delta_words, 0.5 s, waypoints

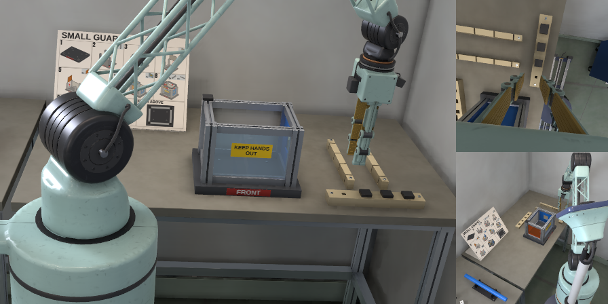R 417 741 1589, -2 100 0, 9 0 -100, 47. Base. Camera 888, 4 44 90, 100 -9 0

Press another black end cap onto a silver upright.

R right 43 down 51 near 17 tipright 1
